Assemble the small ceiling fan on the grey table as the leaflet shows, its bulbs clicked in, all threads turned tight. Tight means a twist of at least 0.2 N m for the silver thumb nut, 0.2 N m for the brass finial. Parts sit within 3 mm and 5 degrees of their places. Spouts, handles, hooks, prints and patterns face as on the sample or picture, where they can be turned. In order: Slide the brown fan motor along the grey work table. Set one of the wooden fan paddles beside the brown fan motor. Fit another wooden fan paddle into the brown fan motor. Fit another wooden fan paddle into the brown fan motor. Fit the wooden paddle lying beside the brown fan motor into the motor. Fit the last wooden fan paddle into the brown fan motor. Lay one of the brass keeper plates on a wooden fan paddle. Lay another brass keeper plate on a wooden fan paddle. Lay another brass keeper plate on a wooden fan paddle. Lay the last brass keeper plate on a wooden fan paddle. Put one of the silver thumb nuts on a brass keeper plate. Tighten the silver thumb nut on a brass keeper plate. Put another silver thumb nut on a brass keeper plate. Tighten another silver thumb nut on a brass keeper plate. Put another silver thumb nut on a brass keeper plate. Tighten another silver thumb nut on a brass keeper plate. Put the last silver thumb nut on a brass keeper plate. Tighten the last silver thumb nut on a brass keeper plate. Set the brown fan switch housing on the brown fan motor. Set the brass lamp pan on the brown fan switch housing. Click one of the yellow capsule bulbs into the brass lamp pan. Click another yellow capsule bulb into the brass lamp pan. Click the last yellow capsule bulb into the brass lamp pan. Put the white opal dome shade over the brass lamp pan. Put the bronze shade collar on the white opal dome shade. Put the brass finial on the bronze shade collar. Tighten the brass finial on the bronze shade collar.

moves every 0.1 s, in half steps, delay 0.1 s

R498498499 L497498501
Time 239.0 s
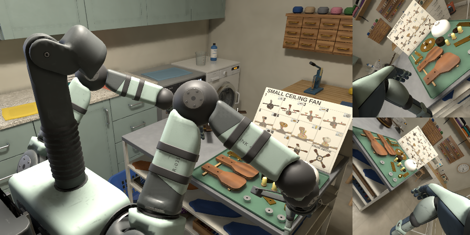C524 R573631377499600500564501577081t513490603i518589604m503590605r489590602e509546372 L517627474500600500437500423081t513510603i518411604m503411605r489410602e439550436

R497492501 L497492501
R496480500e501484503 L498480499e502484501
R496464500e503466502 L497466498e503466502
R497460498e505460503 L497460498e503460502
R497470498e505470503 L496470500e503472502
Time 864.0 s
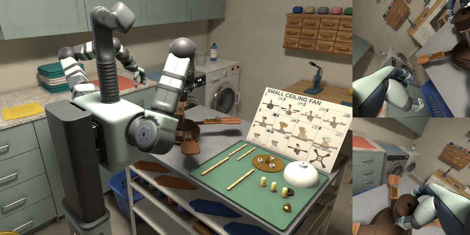C524 R506615570465592520551500586047t512507605i520566605m506567605r491536547e505541472 L450606593500600500442500419048t513491604i517430606m504430605r490429603e372562562

hold
R500500496
R500494496
R504494500
R508496503
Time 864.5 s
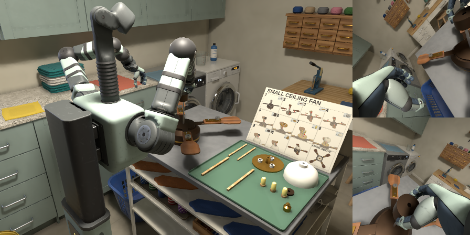C524 R506614570465592520551501586047t512507605i520566605m506567605r491536547e505541472 L450606593500600500442500419048t513491604i517430606m504430605r490429603e372562562

R507502500
R504508498
R500508496
Rt503522497m499490497
hold
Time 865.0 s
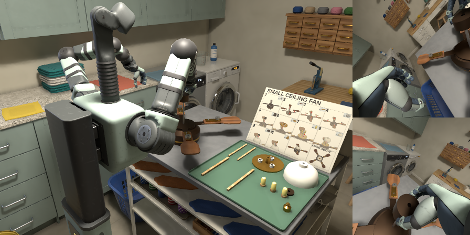C524 R507616570465592520551501586047t512507605i520566605m506567605r491536547e506541473 L450606593500600500442500419048t513491604i517430606m504430605r490429603e372562562

hold
R498508499498500496500
R497522498496500491500
R497536498
R498546499
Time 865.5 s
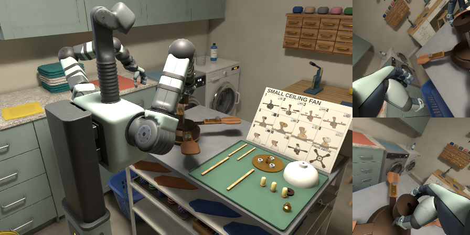C524 R507619570469593519551500586047t514507605i520566605m505566605r491536547e505542475 L450606593500600500442500419048t513491604i517430606m504430605r490429603e372562562

R499558497
R499566497
R499568497t501522497
R499566497
R501568498
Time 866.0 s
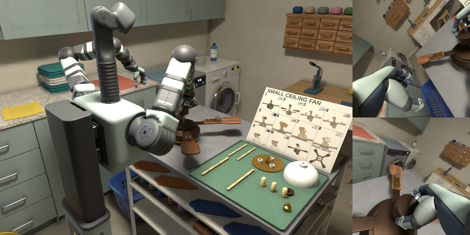C524 R507635570469593518551500586047t513507605i520566605m505566605r491536547e507548481 L450606593500600500442500419048t513491604i517430606m504430605r490429603e372562562

R501564498
R501550498
R501532498e514524516
R501514498e512514507
Re507508504
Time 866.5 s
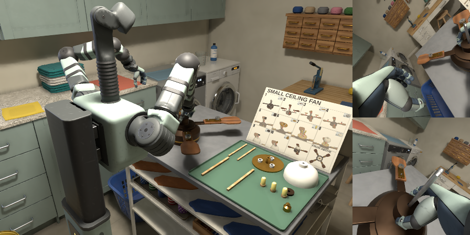C524 R507649571469593519551500586047t513507605i520566605m505566605r491536547e510556487 L450606593500600500442500419048t513491604i517430606m504430605r490429603e372562562

hold
Rt500522497
R499502497t500517499i500492499m500493499
Rt500506500i500497500m500498500
Rt500499500i500501500m500501500
hold
Ri499501500m500501500
Rt500499500i500501500m500501500
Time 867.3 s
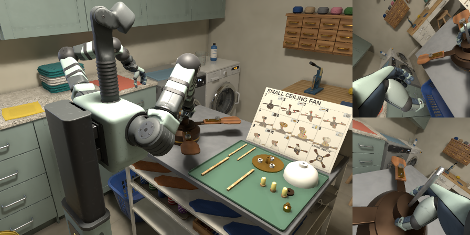C524 R507649571469593519551500586050t513505605i520567605m505567605r491536547e510556487 L450606593500600500442500419048t513491604i517430606m504430605r490429603e372562562

R499498497t500498500i500503500m500503500
Rt500494500i500509500m500509500r500499502
Ri500510500m500509500r500498505
Rt499497500i500507500r500498505
R500494496t499500500r500498505
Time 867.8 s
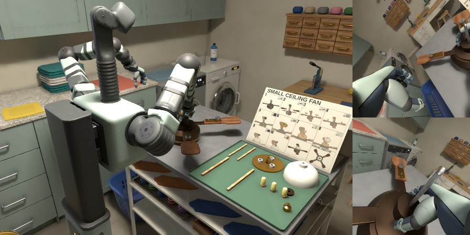C524 R507649571469593519551500586064t513499605i520576605m505576605r491535550e510556487 L450606593500600500442500419048t513491604i517430606m504430605r490429603e372562562

R503478495t499502500r500499504
R508456491t500502500
R522432483r500500502
R540422471t500501500i500498500m501498500
R565446453500504500500t500504500i500495500m501495500
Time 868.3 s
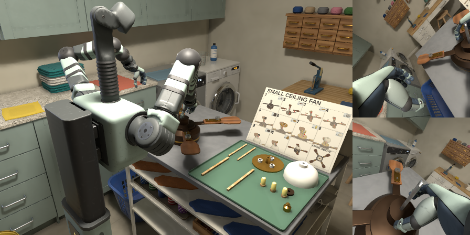C524 R510639569469593519551500586064t513501605i520577605m505577605r492534555e510551483 L450606593500600500442500419048t513491604i517430606m504430605r490429603e372562562

R585480440502508501500t500508500i500492500m500491500
R594506434501508503500t500510500i500490500m500489500
R595516435501508503500t500511500i500489500m500489500
R594520434502506501500t500511500i500495500m500495500
R592518433502506501500t500504500i500495500m500495500
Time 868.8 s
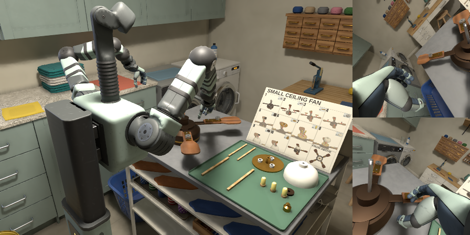C524 R533636554469593521556500583040t513512605i520565605m505564605r492534555e521547469 L450606593500600500442500419048t513491604i517430606m504430605r490429603e372562562

R590518432500508500500t500503500i500496500m500497500
R592516433500508500500t500499500i500499500m500499500
R594518434502508501500t500506499i500497499m500498499r500500499
R594518434501508503500t500501500i500499500m500499500r500501500
R591518435501508503500t500503500r500501500
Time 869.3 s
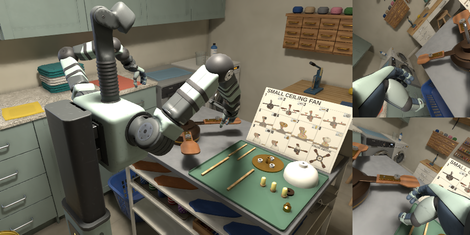C524 R557641538470592524561499579031t513518604i520560605m505561605r492534555e534551457 L450606593500600500442500419048t513491604i517430606m504430605r490429603e372562562

R594516434502508501500t501509498i499495499m500496499r500500499
R591518435502506501500t500501500i500500501m500500501r500499500
R592518433502506501500t500499500i500501500
R591518435502508501500m500502501r500500501
R593518436500508500500
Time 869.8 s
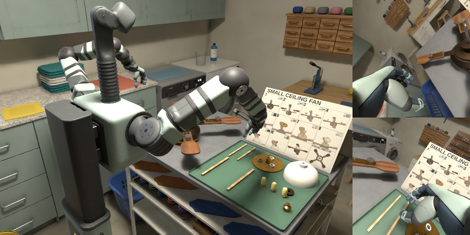C524 R582646521470591527566500575027t513520604i520559605m505560606r492533555e544559446 L450606593500600500442500419048t513491604i517430606m504430605r490429603e372562562

R591522435500508500500
R582526441502508501500
R557536458502506501500
R528540478502504501500
R507528493
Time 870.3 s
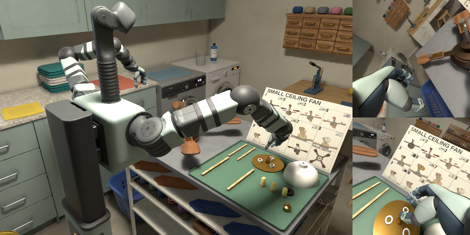C524 R602654508470591530571500570029t513519604i520560605m505560605r492534556e551571440 L450606593500600500442500419048t513491604i517430606m504430605r490429603e372562562

hold
hold
hold
hold
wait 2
R497498501
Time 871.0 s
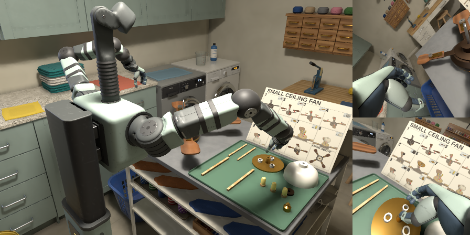C524 R603656508470590531572500570029t513519604i520560605m505560605r492534556e552574440 L450606593500600500442500419048t513491604i517430606m504430605r490429603e372562562

hold
hold
hold
R499518497
R499538497
R499548497
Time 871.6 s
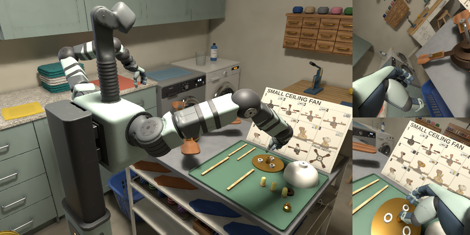C524 R603657508470591530571500570029t513519604i520560605m505560605r492534556e552575440 L450606593500600500442500419048t513491604i517430606m504430605r490429603e372562562

R498546499
R498536499
R498526499
R497512498
R497504498
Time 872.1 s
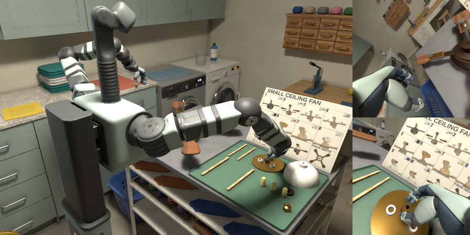C524 R603668508470590531572500570029t513519604i520560605m505560605r492534556e554583442 L450606593500600500442500419048t513491604i517430606m504430605r490429603e372562562

hold
Rt500502500i500499500m500499500
Rt500505500i500496500m500495500
hold
Rt500504500i500496500m500495500
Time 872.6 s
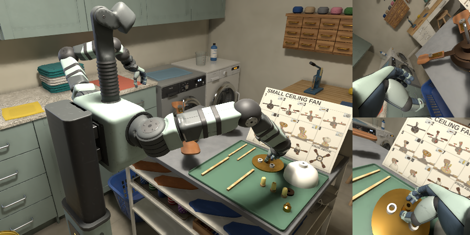C524 R603669508470590531572500570024t513522604i520558605m505557605r492534556e555583442 L450606593500600500442500419048t513491604i517430606m504430605r490429603e372562562

Rt500504500i500496500m500495500
Rt500499500i500496500m500495500
Rt500498500i500495500m500495500
Ri500495500m500500499
Ri500495500m500501499
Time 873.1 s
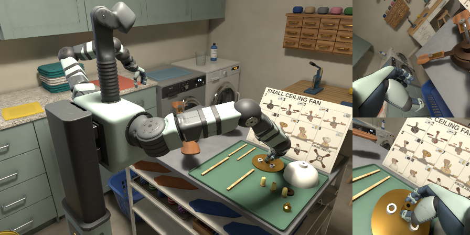C524 R603669508470590531572500570017t513522604i520552605m505551606r492534556e555583442 L450606593500600500442500419048t513491604i517430606m504430605r490429603e372562562

Ri500495500
Rt500501500i500498500
Rt500508499i499497499m500497500r500500499
Rt501512498i499496498m500495499r500500497
Rt500509498m500496499
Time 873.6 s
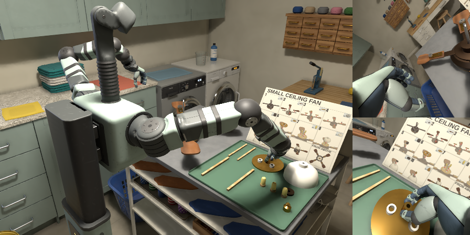C524 R603669508470590531572500570015t513523604i520549606m505552605r491534555e555583442 L450606593500600500442500419048t513491604i517430606m504430605r490429603e372562562

Rt500509498i499494498m500495499
Rt500511497i499493498m499495498r500500498
Rt501513496m499494497r500500498
Rr500500498
Rr500500498
R498496499m500494498r500500498
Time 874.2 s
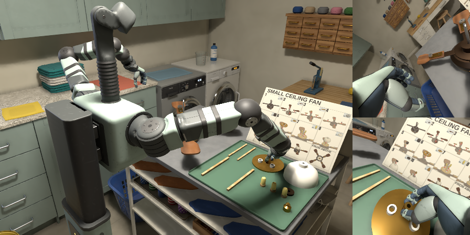C524 R603669508470590531572500570012t513525604i520548605m505551605r492534551e555583442 L450606593500600500442500419048t513491604i517430606m504430605r490429603e372562562

R494486501
R487470506r500501498
R462454519
R439440533500498500500m500492497
R424432542t501513496i498493497m500491496r500501499
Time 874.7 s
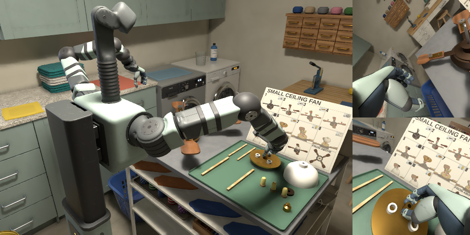C524 R598663510470590531571500570011t513526604i520547605m505551605r492535548e553578442 L450606593500600500442500419048t513491604i517430606m504430605r490429603e372562562

R418430543500496500500t501515495i498492497
R417432545t501516495m500490496r500501499
R420432544500496500500t501517494m499489495e464442508
R420432544
R418432543500496500500
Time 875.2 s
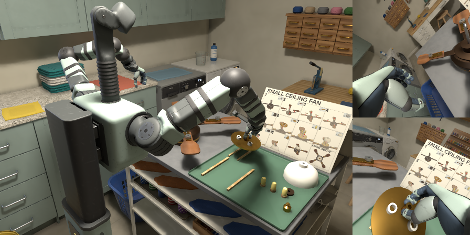C524 R577645522470591529569500572010t512526604i520546605m505551605r491536547e544559444 L450606593500600500442500419048t513491604i517430606m504430605r490429603e372562562

R418432543
R418430543500496500500
R420432544501496503500
R420432544501496503500
R418432543
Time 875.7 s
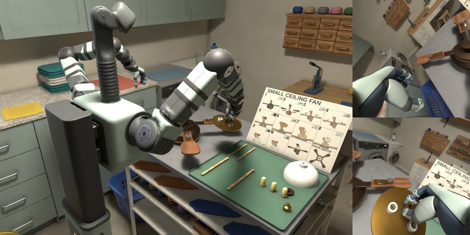C524 R555628534468590528567500574010t512526604i520546605m504551605r491536547e531545447 L450606593500600500442500419048t513491604i517430606m504430605r490429603e372562562

R418430543500496500500
R418430543
R418430543500496500500
R419434541500496500500
R423442539502496501500
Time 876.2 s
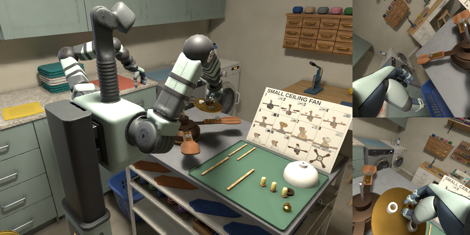C524 R534610546467591527565501576010t512526604i520546605m504551605r491536547e517536451 L450606593500600500442500419048t513491604i517430606m504430605r490429603e372562562

R443474530t501516495m501488494
R466510516502498501500
R488520504500498500500
hold
hold
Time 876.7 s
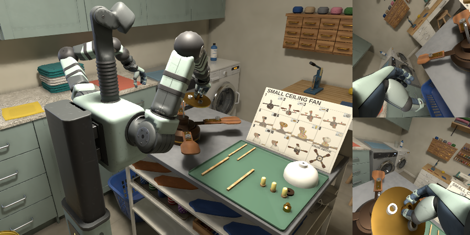C524 R523608552467591526563501578010t512525604i520545605m506551605r491536547e510534455 L450606593500600500442500419048t513491604i517430606m504430605r490429603e372562562

hold
Rt502518494i499496498m498488494
hold
hold
hold
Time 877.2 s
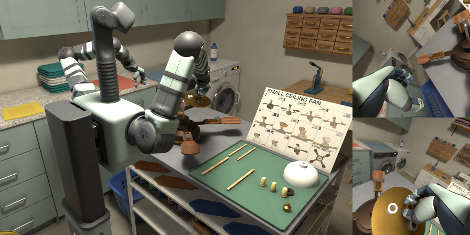C524 R523608551467591526563500578010t512526604i520545604m505551605r491536547e510534455 L450606593500600500442500419048t513491604i517430606m504430605r490429603e372562562

hold
hold
R484496514497502493500
R467496534493502489500
R452498550490502486500
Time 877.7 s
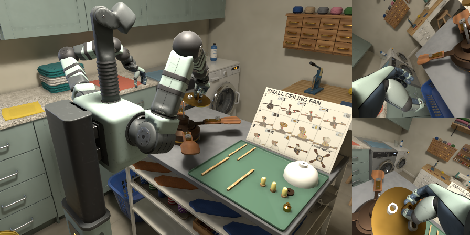C524 R522608553469592525563500577010t512526604i520545604m505551605r491536547e508534456 L450606593500600500442500419048t513491604i517430606m504430605r490429603e372562562

R446498556490504486500
R449498555489504484500
R451498552489504484500e458524559
R460506541491504487500e481526549
R471514527495504492500t503517494i499496499m499487493e492524540
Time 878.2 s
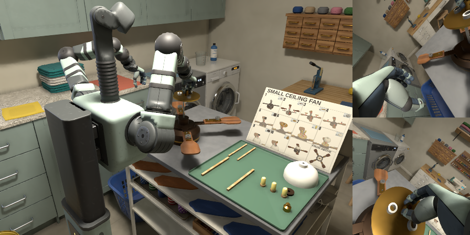C524 R509608568483597516566499575010t512526604i520545604m505551605r491536547e494537471 L450606593500600500442500419048t513491604i517430606m504430605r490429603e372562562

R488510511
R496502502
hold
Rt500516495i499494498
R500498496
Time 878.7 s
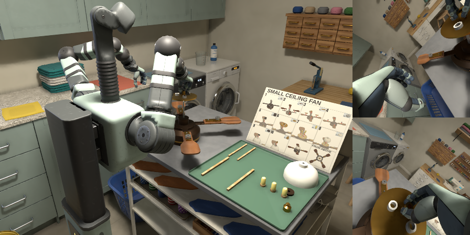C524 R506610571485598515567498574009t515527604i520546605m503550605r491536547e493540476 L450606593500600500442500419048t513491604i517430606m504430605r490429603e372562562

R499508497
R499518497t498516495e511510512
R499522497e516512512
R502518497e517512511
R500510496
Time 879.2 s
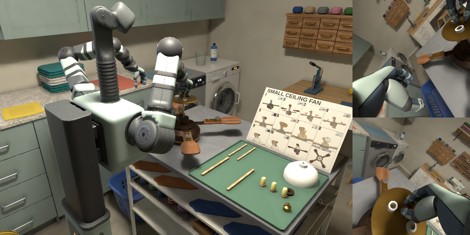C524 R506614571485598515567498575009t513526604i520545605m503550605r491536547e495541477 L450606593500600500442500419048t513491604i517430606m504430605r490429603e372562562

hold
hold
hold
R500500496502488501500
R502504494504478500500
